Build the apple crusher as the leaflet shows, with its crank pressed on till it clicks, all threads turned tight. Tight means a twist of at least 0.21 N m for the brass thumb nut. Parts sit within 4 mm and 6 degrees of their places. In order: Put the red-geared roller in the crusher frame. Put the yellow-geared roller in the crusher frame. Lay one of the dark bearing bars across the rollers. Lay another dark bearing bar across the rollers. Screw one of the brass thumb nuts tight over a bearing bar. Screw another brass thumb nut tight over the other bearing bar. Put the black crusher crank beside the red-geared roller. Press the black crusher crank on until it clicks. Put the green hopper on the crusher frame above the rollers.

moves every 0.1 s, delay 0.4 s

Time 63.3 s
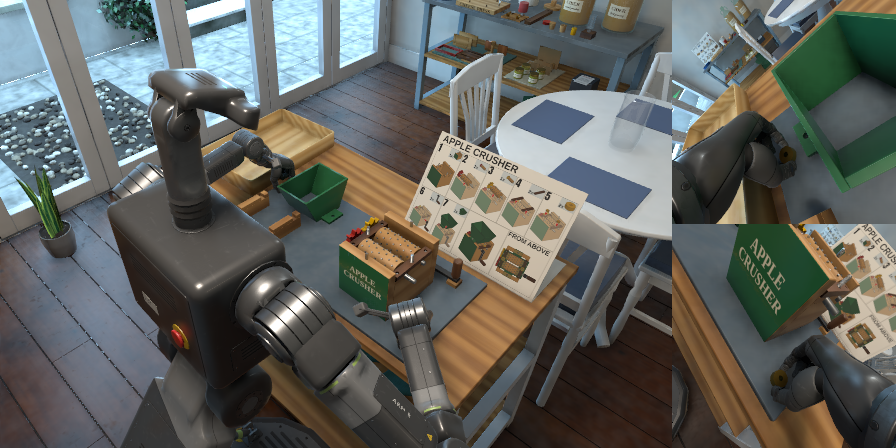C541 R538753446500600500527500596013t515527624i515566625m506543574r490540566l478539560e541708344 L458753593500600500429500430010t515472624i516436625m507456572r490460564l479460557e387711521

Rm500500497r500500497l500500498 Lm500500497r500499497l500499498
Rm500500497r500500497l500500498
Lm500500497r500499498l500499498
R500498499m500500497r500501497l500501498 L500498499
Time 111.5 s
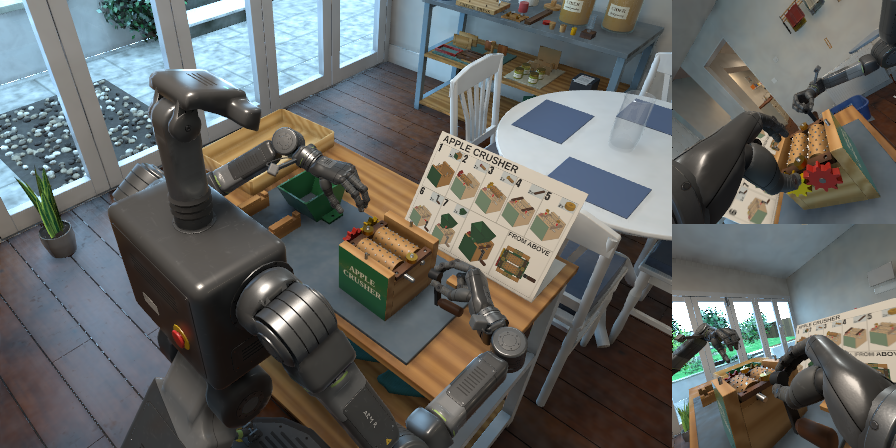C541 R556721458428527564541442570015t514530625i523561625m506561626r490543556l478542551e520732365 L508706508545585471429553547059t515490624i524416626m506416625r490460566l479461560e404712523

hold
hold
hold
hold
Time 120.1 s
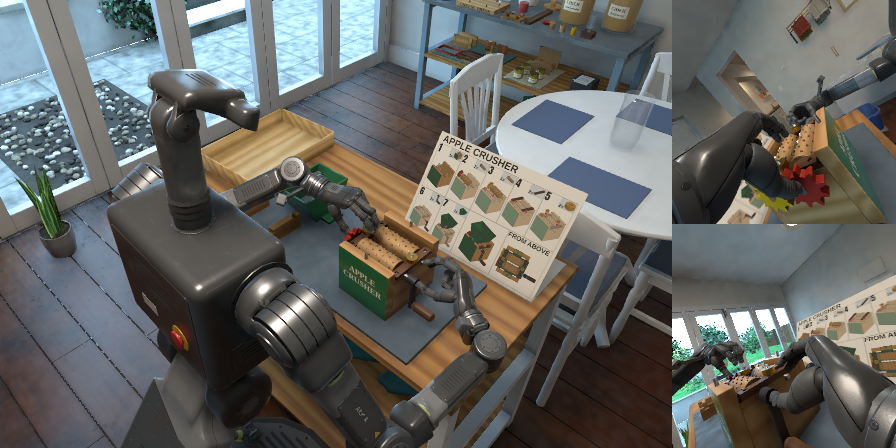C541 R552724468427522565546446570037t514519625i524572625m507572625r490540566l479539559e519733371 L515718500553578467435563543069t513500624i524416626m506416625r490460566l479461560e405722513

Lt510462495
Rt506511499 Lt511461494
Rt506512499 Lt511460494
Ri500501500 Lt511468497i500499500m500501500
R487502511 L503503493t505489501i500505500m500506500
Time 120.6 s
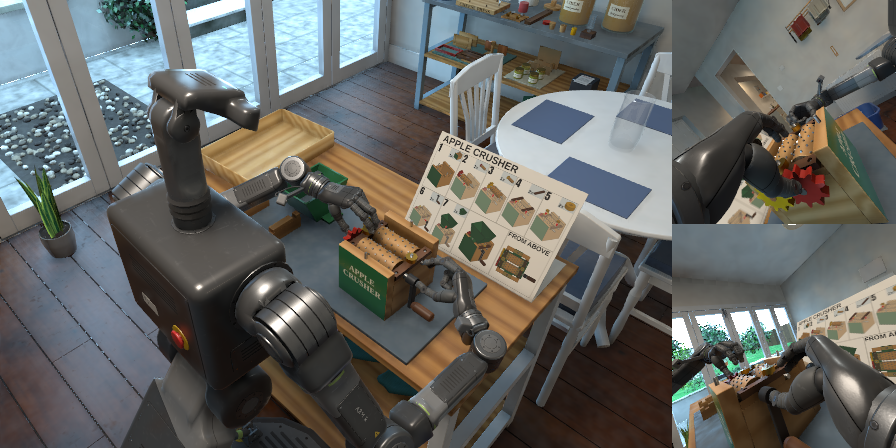C541 R551724469427522565546446570037t514520625i524572625m507572625r490540566l479539559e519733371 L515718500553578467435562543068t512499624i524416626m506416625r490460566l479461560e405722513

R488502509 L497503498t504495501i500510500m500512500
R491501507 L493504503t504496501i500510500m500512500
R494500504t505511498 L491504507t505497501i500512500m500512500
R499499500 L491503507t505496500i500502499m500499499r500500499
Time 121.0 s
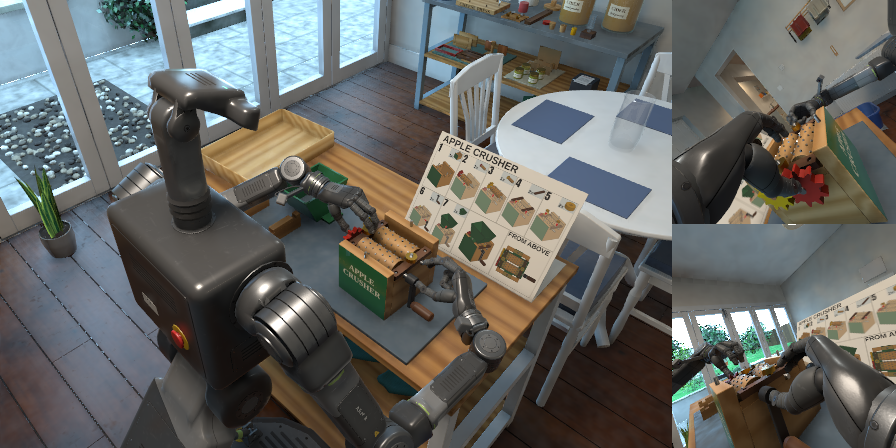C541 R551724469427522565546446570037t515520625i524572625m507572625r490540566l479539559e519733371 L515718500553578467435562543068t512499624i524416626m506416625r490460566l479461560e405722513

R503499496t504509498 L492502506t503493500i500501499m500499499r500500498l500500498
R508499492t503506499 L493496506t501488500i500503499m500501499r500500497
R511500488t499497500 L493488507t500489500m500505499r500500497l500500497
R515500484t496492501 L488480511500498499500t500497500i500501500m500501501r500500502l500500501
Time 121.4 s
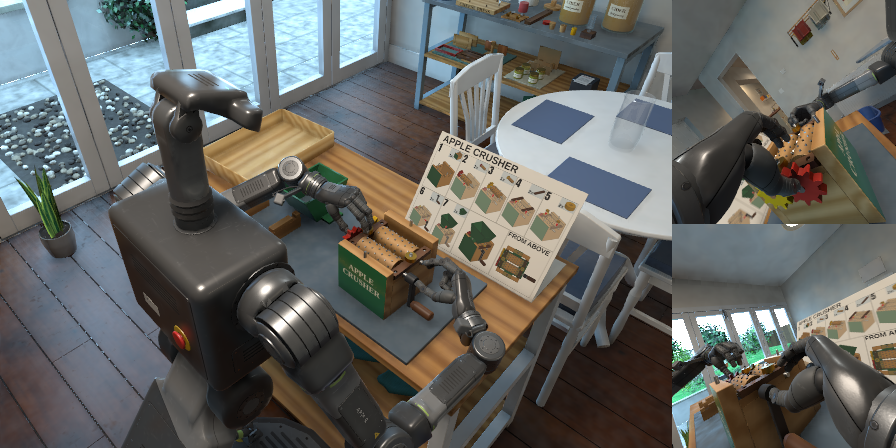C541 R551725468427521565547445570033t516523625i524572625m507572625r490540566l479539559e518734371 L513718502554576464437565542051t513496625i524429626m506431625r490460566l479461560e402723512

R519499480t496491501 L482475517500494500500t500496500i500502501m500503501
R521495478500501496500t497494501e514492489 L477482522500488500500t500492500m500502501
R519490479500500491500 L476496523500484500500t500496500i500501500m500501500
R515487482499500487500t499499500 L476507522500481500500t501488498i499506498m500506498r500500498l500500499
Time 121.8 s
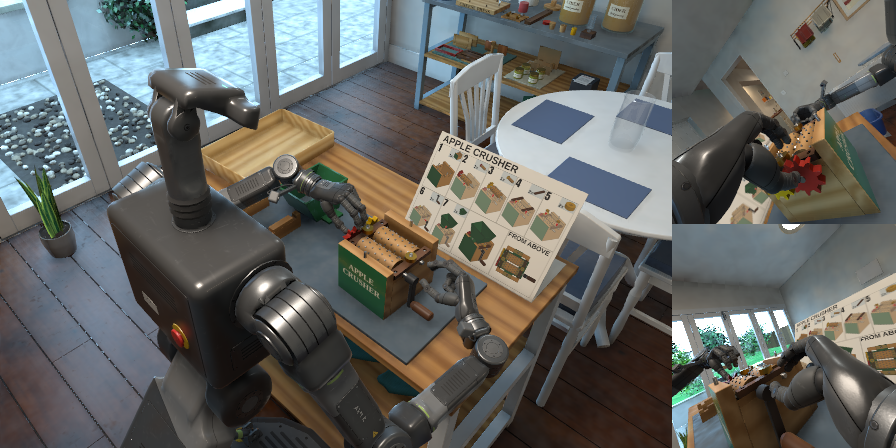C541 R554725466427520566548445569028t519529623i524573625m507572625r490540566l479539559e519733370 L509716505555575463437566541038t515485625i524432625m506432624r490460563l479461557e400721513

R511485486499500484500 L477509522500480500500t500497500i500501500m500501500r500500499l500500501
R508484489499500483500 L478509522500480500500t500495500r499500500
R507484490499500483500 L478509523500480500500t499499500i500499500m500499500r500500501l500500501
R506484490498500484500 L478510523500479500500t500490498i500505499m500504499r500499499l500499498
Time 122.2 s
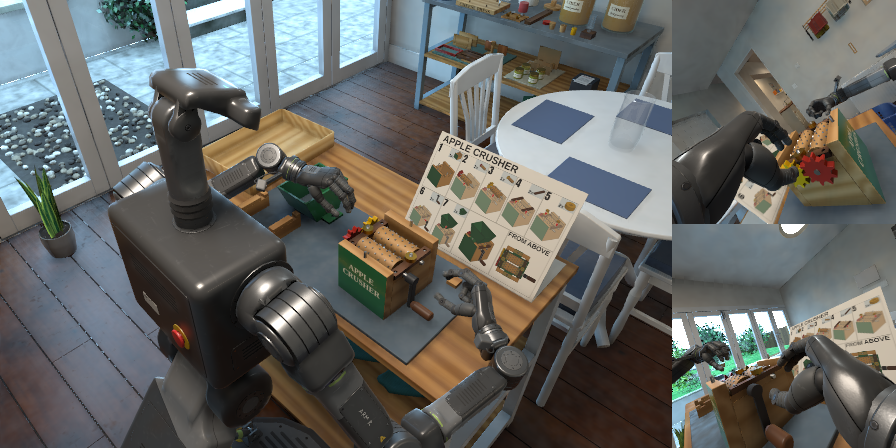C541 R562723457429525566544442568035t516522624i524573625m507572625r490540566l479539559e525730365 L501711514561575474431567529031t515479625i524433625m506433625r490460566l479461559e387719512

R506485490498500484500 L478509522500479500500t500499500i500499500m500499500r501500500l501500500
R507484490499500483500 L478509522501480500500m500498501
R507485491499500483500 L479509523501480500500r500500501
R507484491499501484500 L480510523500480500500i500499500
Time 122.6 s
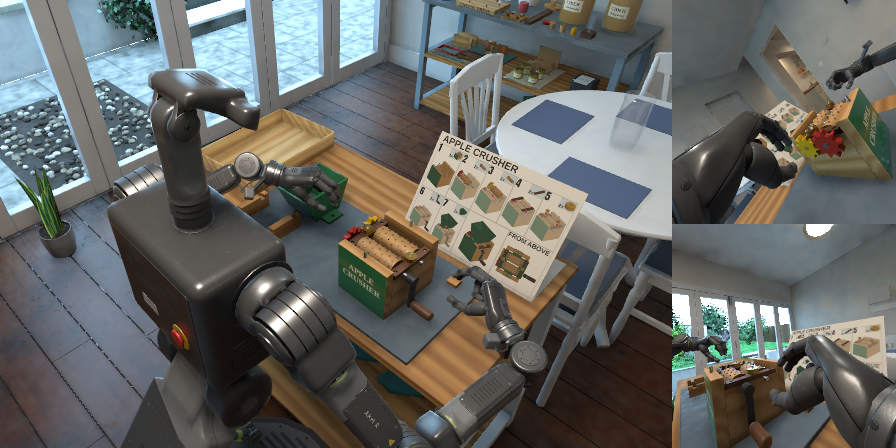C541 R566718452438542566529434570035t515521624i524573625m507572625r490540566l479539559e529726361 L492715524566575492426566509024t515474624i523435625m506435625r490460566l478461560e373718506

R506485490499501484500 L480510523500479500500
R506485490499500484500 L479510523500479500500
R506485490499500484500 L479510523500480500500
R506485491499500483500 L479510523500480500500
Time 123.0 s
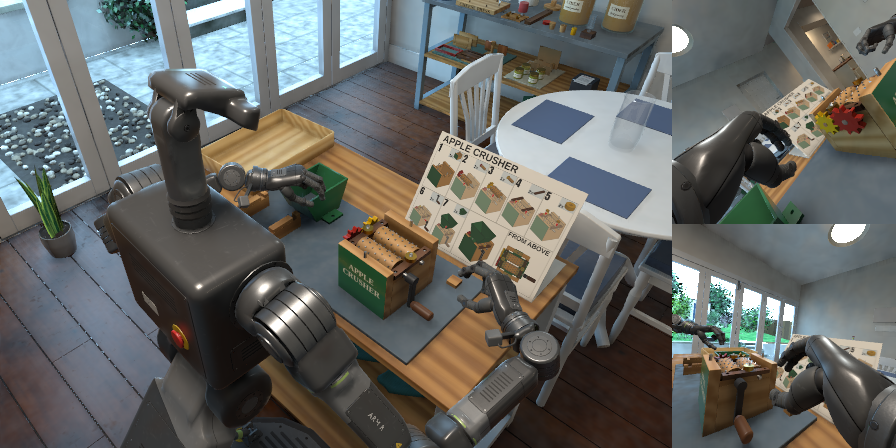C541 R569712448449557565514431571035t515521624i524573625m507572625r490540566l479539559e533722358 L484719534566575511427567488024t515473624i523434625m506434625r491460566l479461560e365720496

R506486491499500483500 L480510523500479501500
R506487492498500484500 L480509523500480501500
R505488492499500487500 L482508522500481500500e531520468
R504491494499500490500 L485507518501485500500e528515474
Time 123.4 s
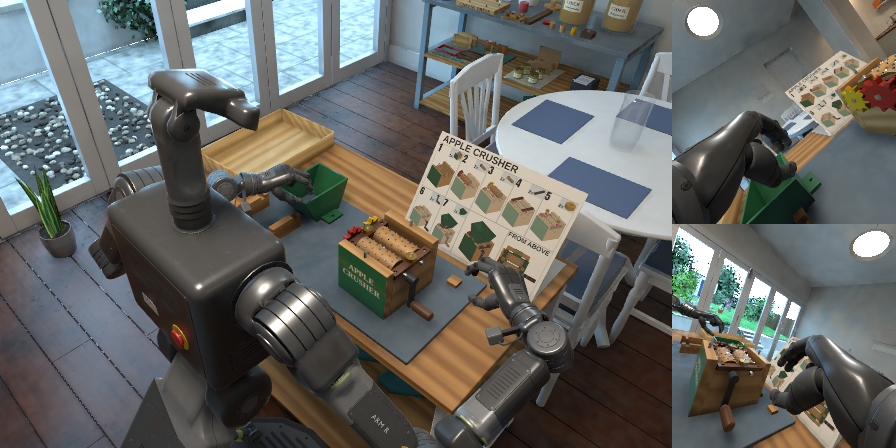C541 R572707444464568564498431572035t515521624i524573625m507572625r490540566l479539559e536719354 L475723544560574529433567467024t515473624i523434625m506434625r490460566l479461560e369728481

R503493497499500493500 L490506513500489501500e522510482
R502496499500500496500 L494503508500494501500e512505491
R501498500500500498500 L497502504500497500500e506502496
Le502501498
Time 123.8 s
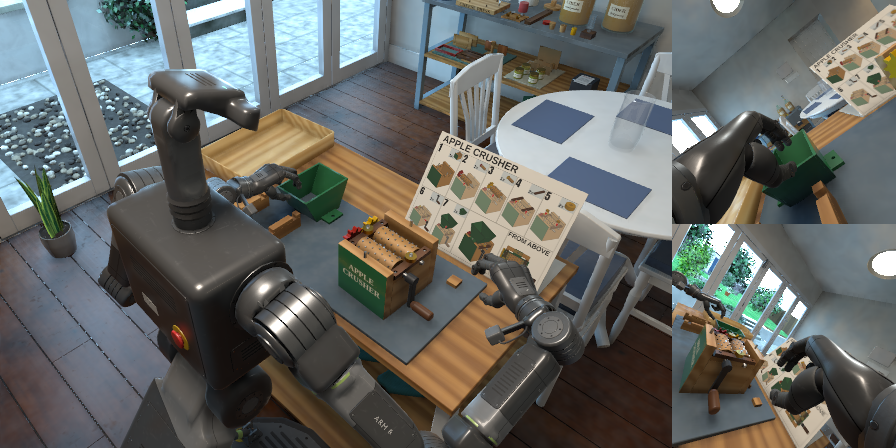C541 R575702440479575563484434573035t515521624i524573625m507572625r490540566l479539559e538715351 L467726553551574544445567450024t515473624i523434625m506434625r490460566l479461560e380736468

hold
hold
hold
hold
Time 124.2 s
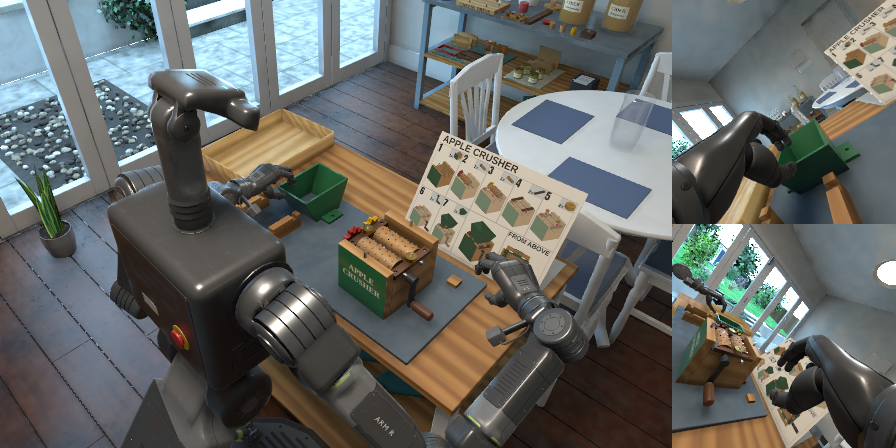C541 R576701439484576562481435574035t515521624i524573625m507572625r490540566l479539559e538715351 L464728556547574548448567446024t515473624i523434625m506434625r490460566l479461560e383737466

R500500502 L501500501
L501500502
R500500502
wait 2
L500501501
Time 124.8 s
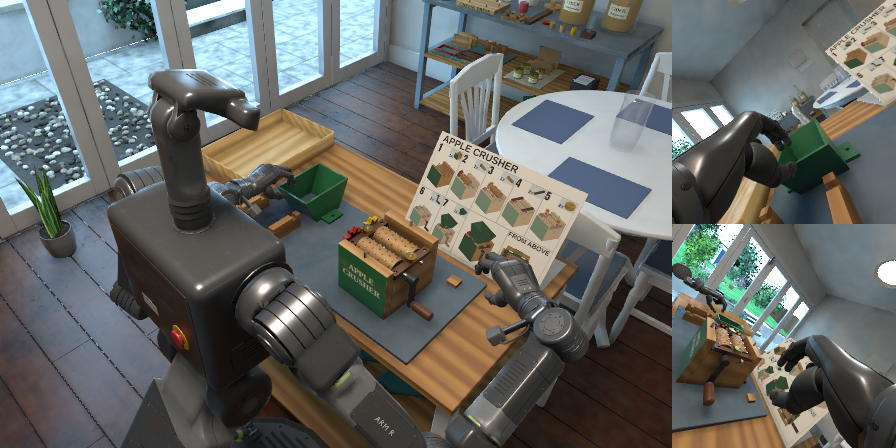C541 R576701440483576562481435574035t515521624i524573625m507572625r490540566l479539559e538715351 L465728556547574548448567447024t515473624i523434625m506434625r490460566l479461560e383738466

L502507503
L505515505
L508522508
L509526509
L507524509
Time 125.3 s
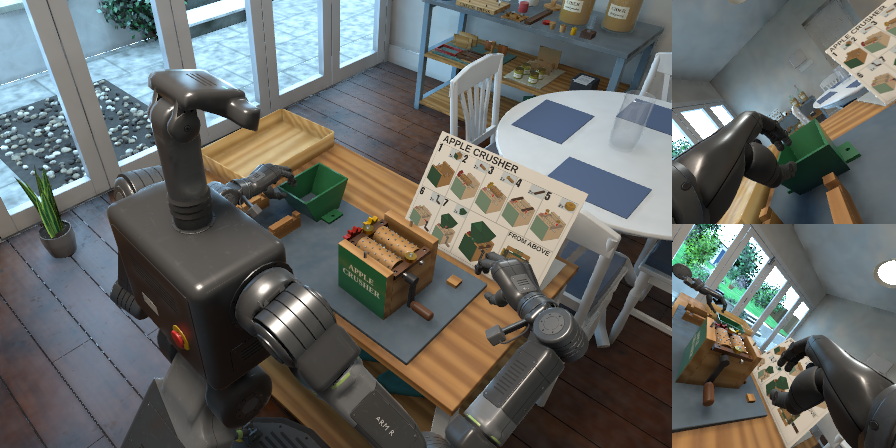C541 R576701440483576562481435574035t515521624i524573625m507572625r490540566l479539559e538715351 L465729556547574548448567447024t515473624i523434625m506434625r490460566l479461560e383738466

L506519507
L503511504
hold
hold
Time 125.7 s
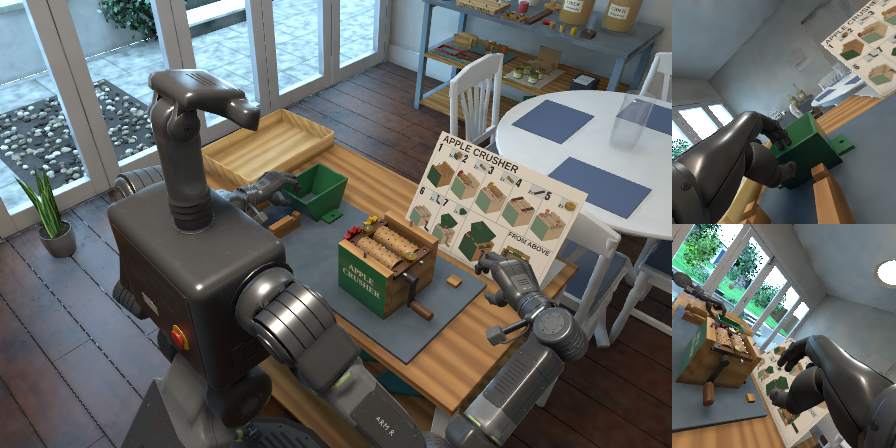C541 R576701440483576562481435574035t515521624i524573625m507572625r490540566l479539559e538715351 L468738559547574548448567446024t515473624i523434625m506434625r490460566l479461560e384738467

hold
Lt500498500i500502500m500503500
Lt500495500i500504500m500505500
Li500504500m500505500
Lt500496500i500504500m500505500
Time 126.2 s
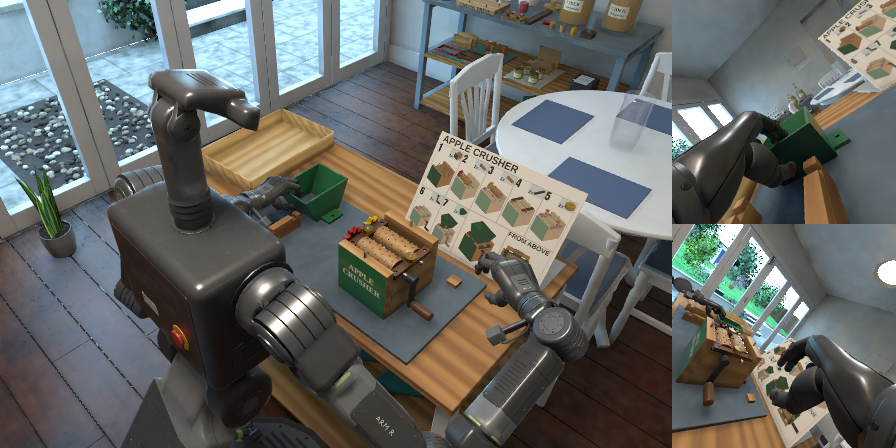C541 R576701440483576562481435574035t515521624i524573625m507572625r490540566l479539559e538715351 L469741560547574548448567447024t515473624i523434625m506434625r490460566l479461560e385738467

Lt500496500i500504500m500505500
Li500505500m500505500
Lt500496500i500505500m500506500
Lt500496500i500505500m500506500
Lt500496500i500505500m500501499
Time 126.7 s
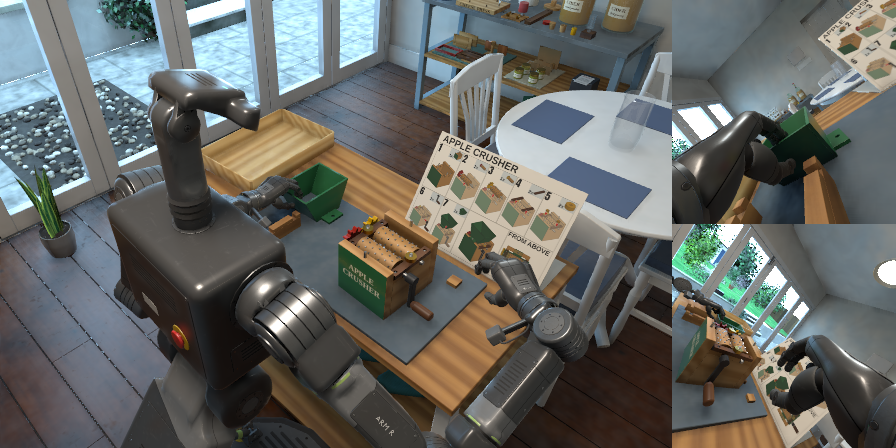C541 R576701440483576562481435574035t515521624i524573625m507572625r490540566l479539559e538715351 L469741560547574548448567447013t515468624i523438625m506440626r490460566l479461560e385738467

Lt500498500i500505500m500500499
Lt500492497i499504498m500506497l500500499
Lt503475489i497512494m499516493r500500498l500500498
Lt506460477i495520489m498523487r500500497l500500497
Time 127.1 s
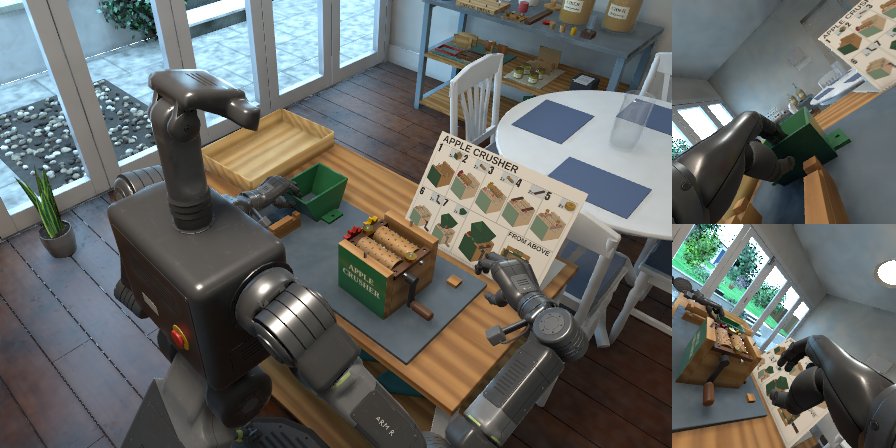C541 R576701440483576562481435574035t515521624i524573625m507572625r490540566l479539559e538715351 L469741560547574548448567447004t515464624i524444626m506445626r490460566l479461560e385738467

Lt507456472i495523488m496524485
Lr500500497l501500497
Lm497524484r500500497
Ll501499498
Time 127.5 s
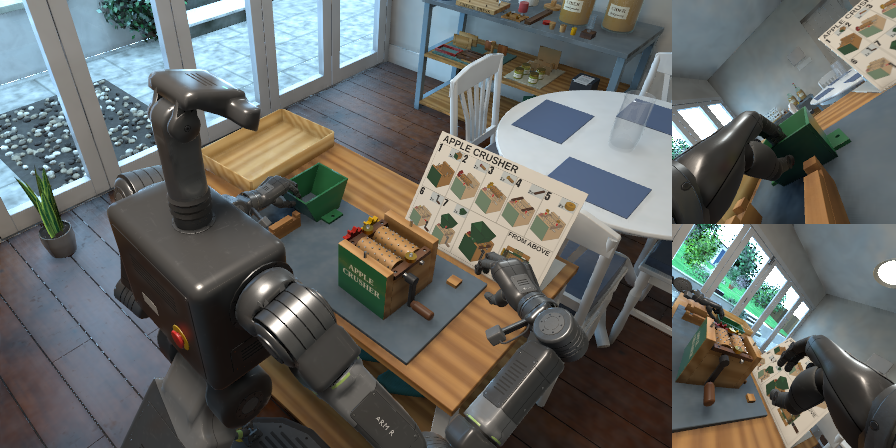C541 R576701440483576562481435574035t515521624i524573625m507572625r490540566l479539559e538715351 L469741560547574548448567446000t516462624i523446625m509447625r490460565l479461559e385738467

Lr500500497l500500498
L500499501500499500500
Lr500500497l500500498
hold
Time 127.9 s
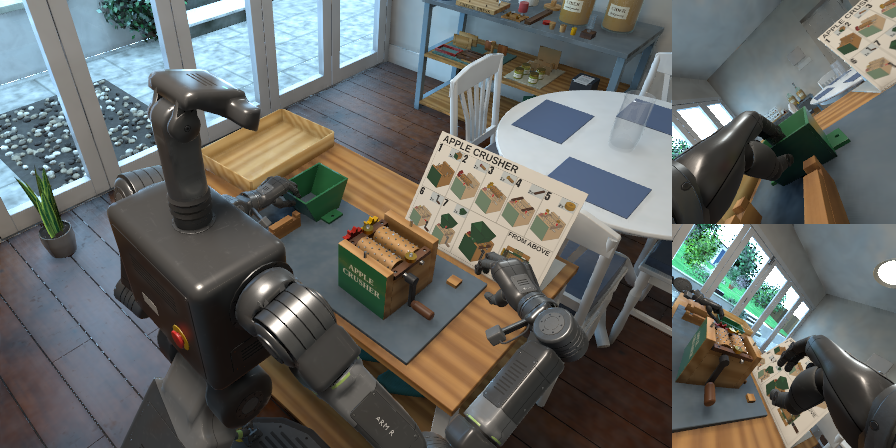C541 R576701440483576562481435574035t515521624i524573625m507572625r490540566l479539559e538715351 L469741560546575548448567447000t515460623i523446625m506447626r490460561l479461555e385738467

hold
L499491501r499499499l500499499
L500482500500501500500
L503469497500505500500
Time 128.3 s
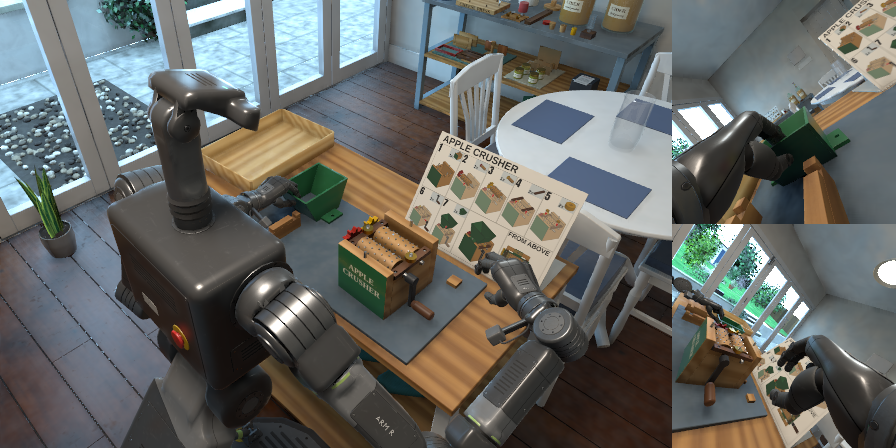C541 R576701440483576562481435574035t515521624i524573625m507572625r490540566l479539559e538715351 L469741560546575548448567446000t515460623i523446625m506447626r491460558l479461553e385738467

L506460494501509500500t507458473i495524487r500499499l500499499
L509458491501514499500
L512461488500518499500
L513463486500520500500r500498499
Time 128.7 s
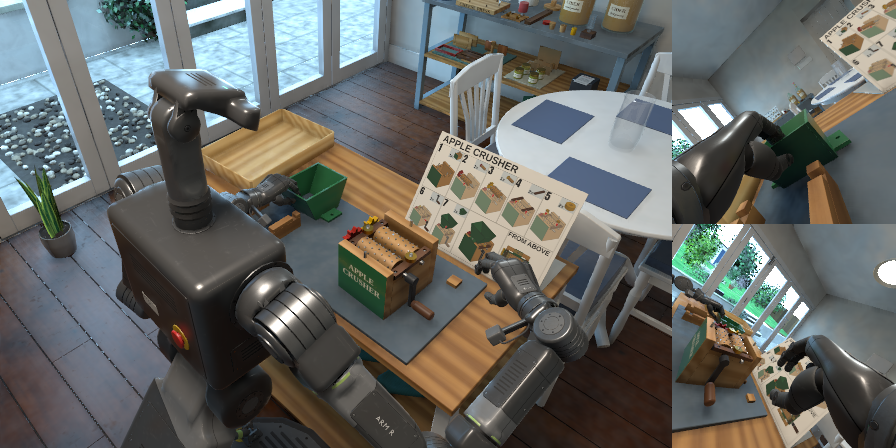C541 R576701440483576562481436574035t515521624i524573625m507572625r490540566l479539559e538715351 L469737560546575547448566447000t515460623i523446625m506447626r490459557l479460552e385738469

L513463485500520500500e478473545
L513463485500520499500e483471543
L514463486500520499500e488469543
L514463486500520499500e493468542
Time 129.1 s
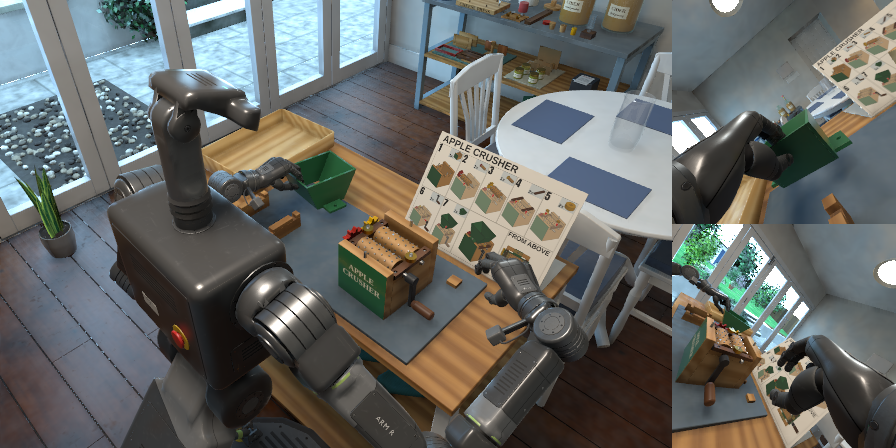C541 R576701440483576562481435574035t515521624i524573625m507572625r490540566l479539559e538715351 L473721555555575537438566458000t515460623i524446625m506447626r490458556l478459551e375730486

L514463486500520499500e501472538
L516466484500521499500e508477533
L517469483500520499500e516483529
L520476480500520499500
